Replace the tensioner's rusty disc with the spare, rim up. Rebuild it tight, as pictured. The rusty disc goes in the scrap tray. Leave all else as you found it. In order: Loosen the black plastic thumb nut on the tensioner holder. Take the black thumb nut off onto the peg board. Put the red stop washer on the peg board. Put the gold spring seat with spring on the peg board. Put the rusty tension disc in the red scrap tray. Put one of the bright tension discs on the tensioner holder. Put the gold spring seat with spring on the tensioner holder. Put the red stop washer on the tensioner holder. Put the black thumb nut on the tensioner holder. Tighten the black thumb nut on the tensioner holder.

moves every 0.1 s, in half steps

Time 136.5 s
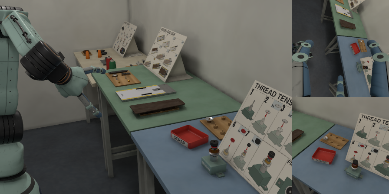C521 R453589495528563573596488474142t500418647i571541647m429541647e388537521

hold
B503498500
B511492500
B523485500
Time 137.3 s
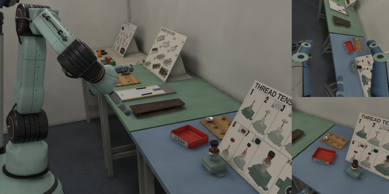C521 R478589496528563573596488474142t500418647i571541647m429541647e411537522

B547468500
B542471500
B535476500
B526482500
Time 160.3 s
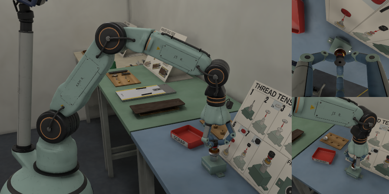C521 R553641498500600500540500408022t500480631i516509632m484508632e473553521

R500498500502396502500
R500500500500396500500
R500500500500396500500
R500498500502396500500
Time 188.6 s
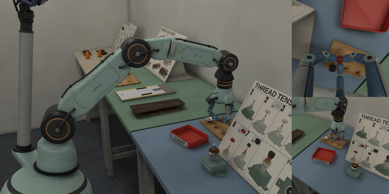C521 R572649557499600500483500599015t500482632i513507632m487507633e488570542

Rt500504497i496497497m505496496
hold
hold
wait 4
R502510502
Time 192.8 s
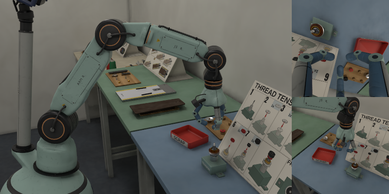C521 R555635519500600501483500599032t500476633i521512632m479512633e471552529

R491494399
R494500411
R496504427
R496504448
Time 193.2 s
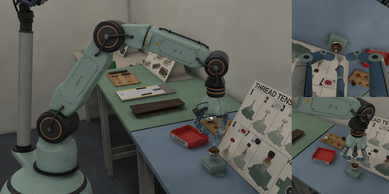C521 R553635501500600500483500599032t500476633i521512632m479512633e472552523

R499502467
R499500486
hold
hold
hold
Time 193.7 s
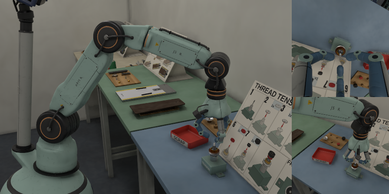C521 R553635498500600500483500599032t500476633i521512632m479512633e472552521

hold
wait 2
R500510500
R500522502
R500538502
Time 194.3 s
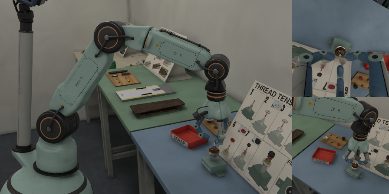C521 R553638498500600500483500599032t500476633i521512632m479512633e473552521

R500548502
R500542500
R500526500
R500512500
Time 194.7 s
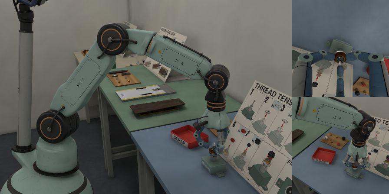C521 R553646499500600500483500599032t500476633i521512632m479512633e475554521

hold
R500500498
Rt500506499i496498500m505498499
R500500500
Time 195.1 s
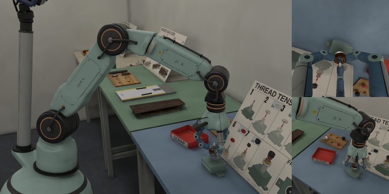C521 R553646498500600500483500599027t500479633i519511633m481511632e475554521

Ri496498500m505498500
Rt500503500i496498500m504498500
Rt500503500i496498500m504498500
Rt500498500i496498500m504497500
Rt500500499i498499499m501499499
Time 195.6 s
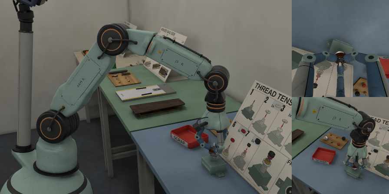C521 R553646498500600500483500599019t500482633i515509633m486509633e475554521

Rt500503498i495497497m504497497
hold
Rm504498498
hold
hold
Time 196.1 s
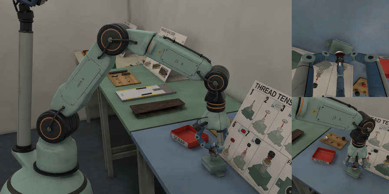C521 R553646499500600500483500599018t500482632i514508633m486508632e475554521

R500494500
R500486500
R500478500
R500474500t500504498i494497497m505497497
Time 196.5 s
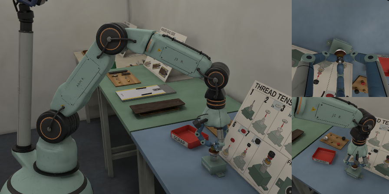C521 R553644499500600500483500599017t500482632i514508633m486508632e474553521

R500474500t500505497i493497496m506496496
R500472500
R500466502500502500500t500506496i492496494m507495495
R502462510500504500500
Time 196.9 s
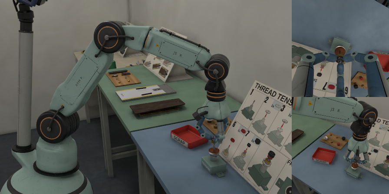C521 R553636499500600500484500599017t500482632i514508633m486508632e472552521

R509474541500504502500t500507496i491495493m509495494
R517490574500506502500
R521504594500506500500
R521508600500506500500
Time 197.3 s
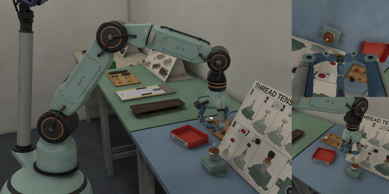C521 R557634515500600500488500599017t500482632i514508633m487508632e473553526

R519510600500506500500
R520514598502506500500
R521516600502504500500
R521516602502504500500
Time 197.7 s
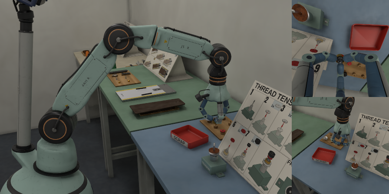C521 R561637537499600500492500600017t500482632i514508633m487508632e476556533

R521518600500506500500
R521518600500506498500
R520516598502506498500
R518518594502506500500i490495493m508494494
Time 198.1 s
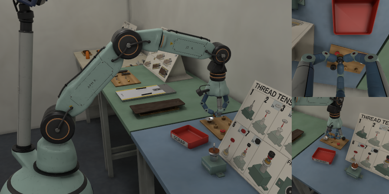C521 R566641559500600500497500600017t500482632i514508633m487508632e481562541

R517526582
R515532564502502500500
R509530539
R503522520
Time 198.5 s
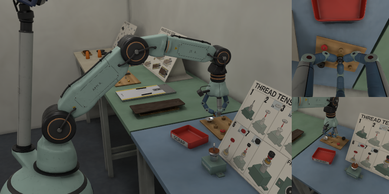C521 R568647571499600500498500600017t500482632i514508633m486508632e486570547

R502512508
hold
hold
hold
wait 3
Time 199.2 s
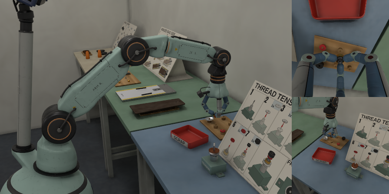C521 R569648571500600500498500600017t500482632i514508633m486508632e486570548

R500512500
R502524502498500498500
R502534502
R500536502500500500500
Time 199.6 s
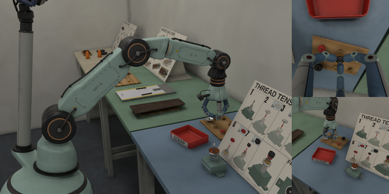C521 R569652571500600499498501600017t500482632i514508633m486508632e487571548

R500530500t500508495i489496493
R500518500
R500512500
R500510500
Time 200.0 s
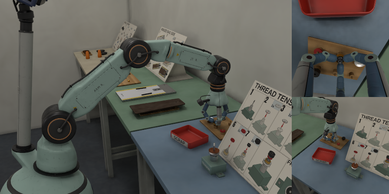C521 R569657571500600500498500600017t500482632i514508633m486508632e488573548

R500506500
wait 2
R500500500
hold
Rt500504498i495498497m504497498
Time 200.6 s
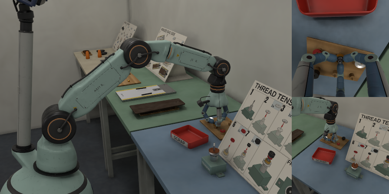C521 R569658571500600500498500600017t500482632i514508633m486508632e488573549

Rt500499500i499500500m501500500
Rt500498500i502501500m498501500
Rt500495500i504502500m496502500
Rt500494500i507504500m493504500
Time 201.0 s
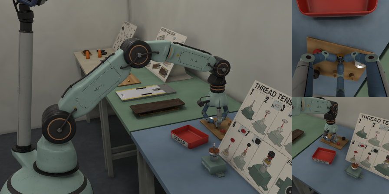C521 R569658571500600500498500600019t500481632i515509633m486509633e488573549

Rt500496500i505503500
hold
hold
hold
hold
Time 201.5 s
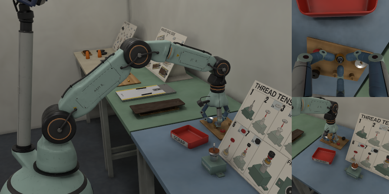C521 R569658571500600500498500600031t500476632i520512633m479512633e488573549

R500488500
R500472498t500495500i505503500m495502500
R495450489t500494500m495503500
R488438474
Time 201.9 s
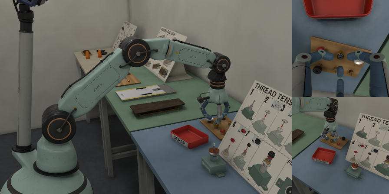C521 R569652571500600500498500600039t500472632i524514633m476514633e487571548

R475444444i502501500
R464460414
R461470400
R462472398
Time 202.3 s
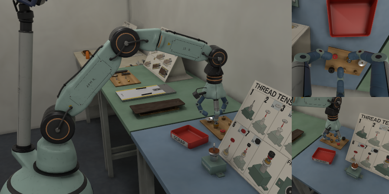C521 R562642554501600500498500600043t500470632i526515633m474515633e478559540

R466472395
R472474396
R477476392
R481478391
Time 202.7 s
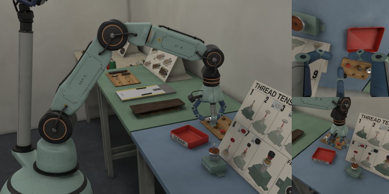C521 R555637531501600500498500600043t500470632i526515633m474515633e471552532

R487484390
R492492393
R497500398
R498504412
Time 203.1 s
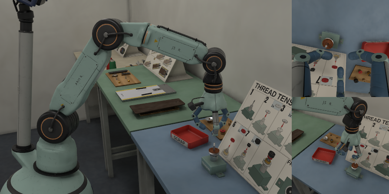C521 R553635508500600500498500600043t500470632i526515633m474515633e470551525

R498504439
R500502463
R500500484
hold
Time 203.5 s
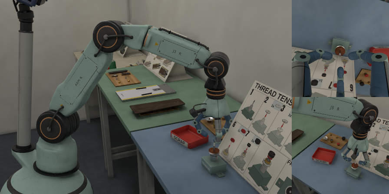C521 R553635498500600500498500600043t500470632i526515633m474515633e472552521

R500500500
hold
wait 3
R500512502
R500526502502500500500
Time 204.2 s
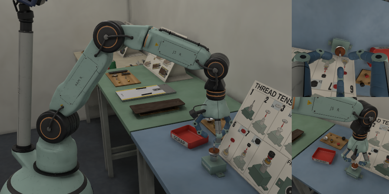C521 R553637498500600499498501600043t500470632i526515633m474515633e472552522

R502542502
R500552500
R500544500
R500530500
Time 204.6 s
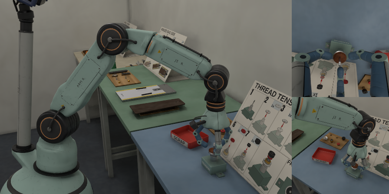C521 R553646499500600500498500600043t500470632i526515633m474515633e474554521

R500514500
hold
hold
Rt500503500i496497500m504497500
hold
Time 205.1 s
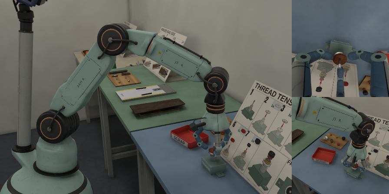C521 R553647499500600500498500600040t500471632i524514633m476514633e475554521

Rt500506500i496497500m504497500
Ri495498500m505497500
Rt500504500i495498500m505498500
Rt500503500i495498500m505498500
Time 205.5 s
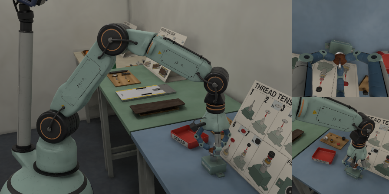C521 R553647499500600500498500600030t500476633i519511633m481511633e475554521

Rt500499500i499500500m501500500
Rt500501499i497498498m503498498
Rt500502498i495497496m505497496
hold
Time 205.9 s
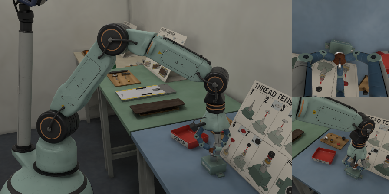C521 R553647499500600500498500600029t500476632i519511633m481510633e475554521

Rt500503498i495497497m506497497
Rt500504498i494496497m507497497
Ri494496496m508497496
Rt500505498i493496496
R500492500
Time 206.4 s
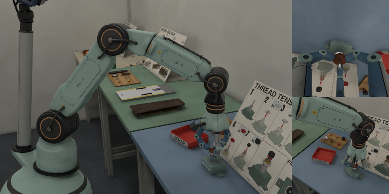C521 R553647499500600500498500600029t500476632i518511633m481510633e475554521

R500484500
R500478500
R500474500
R500472500500500502500
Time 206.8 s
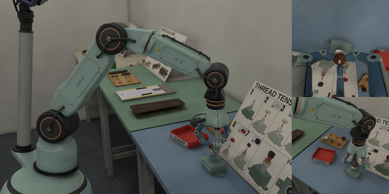C521 R553644499500600500498500600028t500476633i518511633m481510633e474553521

R500470500
R500466500503500497500
R497460507505500493500
R488468536506500488500
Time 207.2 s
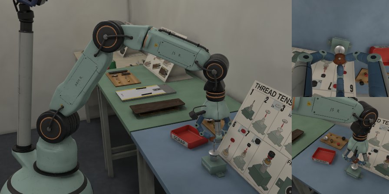C521 R553637499502600502498498600028t500476633i518511633m481510633e471551522

R476482567508500488500
R469494589508498488500
R467504596508498488500
R465512598508500488500
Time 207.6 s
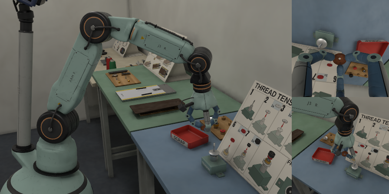C521 R548633514511599506497494600028t500476633i518511633m481510633e459544528

R465518598509500488500
R467526596509498488500
R468536592508498488500
R473540578508500490500
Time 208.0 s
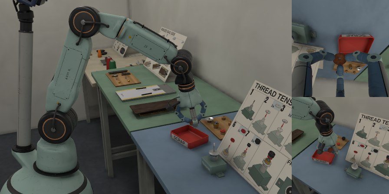C521 R540639538521597512496488599028t500476633i518511633m481510633e449541533

R478538565510498490500
R486530544509498488500
R489520525508500488500
R494508510505500493500
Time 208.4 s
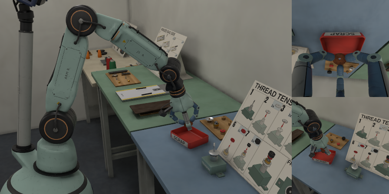C521 R537646549529594518494483598028t500476633i518511633m481510633e446540535

R498502502t500505497i494495496
hold
hold
hold
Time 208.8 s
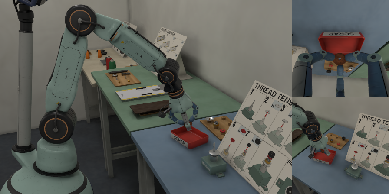C521 R537646549530593519493482598028t500476633i518511633m481510633e446540535

R505508503
R508518508
R513532513502500500500
R513544513
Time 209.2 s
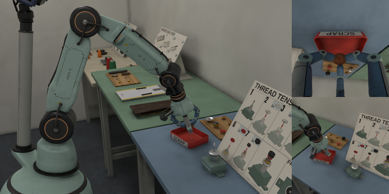C521 R539652551530593520493481598028t500476633i518511633m481510633e449541535

R510544508
R503536503
R500530502
R500522500
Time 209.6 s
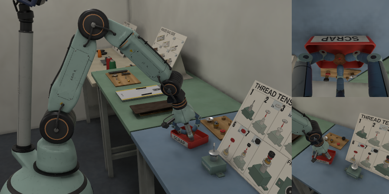C521 R540659552530593520494481598028t500476633i518511633m481510633e455544536

R500512500
hold
hold
hold
Rt500503498i497497498m504499498
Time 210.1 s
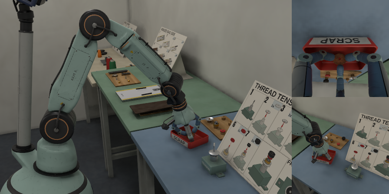C521 R540660552530593520493481598028t500476633i518511633m481510633e456544536

Rt500499500i499500500m501500500
Rt500498500i502501500m498501500
Rt500495500i504502500m496502500
Rt500497500i505503500m495503500
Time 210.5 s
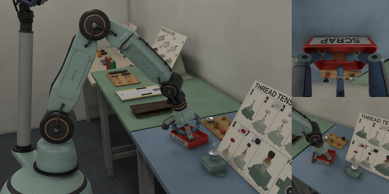C521 R540660552530593520493481598034t500472632i521512633m479512633e456544536

hold
hold
Rm499501500
hold
Rt500501500
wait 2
R498492498
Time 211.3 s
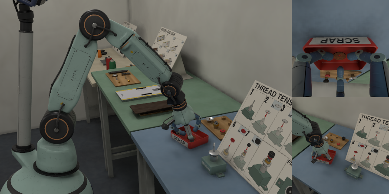C521 R540660552530593520493481598038t500473632i523514633m476514633e456544536

R498478498
R495458497
R495442497t500497500i502501500m498501500
R505436511497502505500
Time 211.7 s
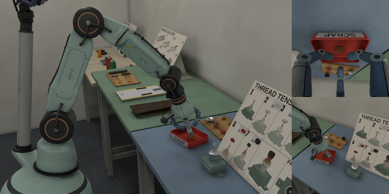C521 R539654551530593520493481598038t500473632i524514633m476514633e450541536

R519440530496508509500i502501500
R539462555493516514500
R553490570490520521500
R561504576491522523500
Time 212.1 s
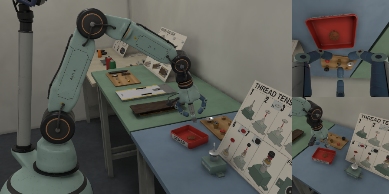C521 R546643561522597512505486599043t500470632i526515633m474515633e456544539

R563506578491524523500
R559508579491524523500
R559510577491524523500
R550520566494518518500
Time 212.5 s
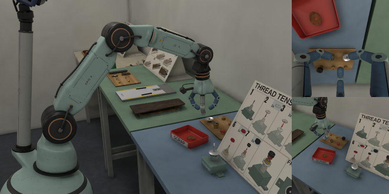C521 R558645578505600502525496597043t500470632i526515633m474515633e476560549

R538528549496512511500
R523526530499506504500
R512522518
hold
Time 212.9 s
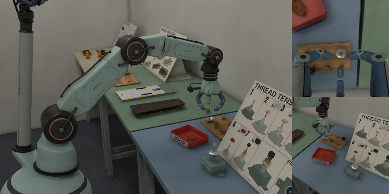C521 R564650585500600500530500595043t500470632i526515633m474515633e485571554

hold
hold
R502500500500500500500
hold
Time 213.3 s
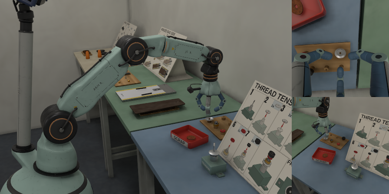C521 R564651586500600500530500595043t500470632i526515633m474515633e485571554

hold
hold
R500508500
R500518502
